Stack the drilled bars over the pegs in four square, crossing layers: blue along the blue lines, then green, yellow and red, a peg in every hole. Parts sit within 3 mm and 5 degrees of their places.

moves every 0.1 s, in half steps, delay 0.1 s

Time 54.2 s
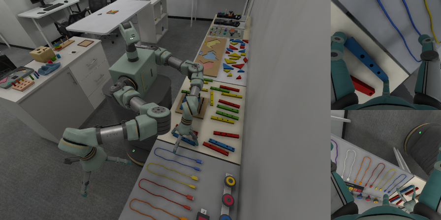C549 R425657309500600500536500593142t500392627i596555629m404555629e485613339 L511700361482593469451464420142t500581646i582454639m418453639e537638448

Lt500499500i483509508m517509509
Li483507508m517508508
hold
hold
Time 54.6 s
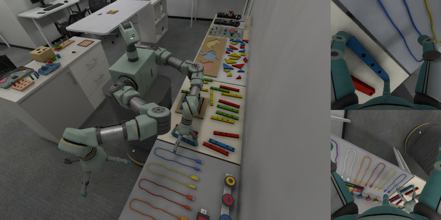C549 R425657309500600500536500593142t500392627i596555629m404555629e485613339 L511700361482593470451464420142t500581645i580459642m419459641e537638448

hold
L499482503
L499464503i484504506
L499432507498502501500i484504506
L499410514500506500500
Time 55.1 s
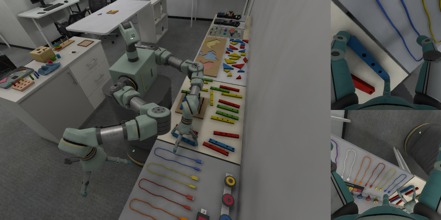C549 R425657309500600500536500593142t500392627i596555629m404555629e485613339 L511697361481593469451464420142t500580646i580459642m419459641e537634448

L501398534500516500500
L499404556500526500500
L503426574500536500500
L503452583500540500500
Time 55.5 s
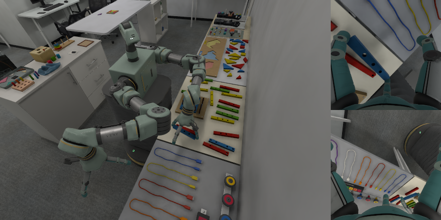C549 R424657309500600500536500593142t500392627i596555629m404555629e485613339 L511680368478593471443464426142t500580646i580460642m419459641e541623455

L503474588500542500500
L504488589501544502500e534500557
L505494591503544501500e531502556
L507498590502544499500e530504557
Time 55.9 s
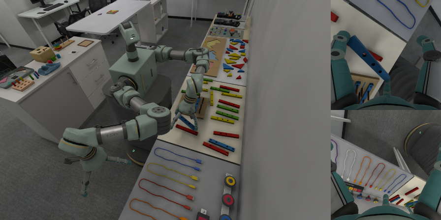C549 R425657309500600500536500593142t500392627i596555629m404555629e485613339 L512675384471593478425464445142t500580646i580460642m419459641e547621466

L505498591502544499500
L508498592502544499500
L508498592502542499500
L511498593500542500500
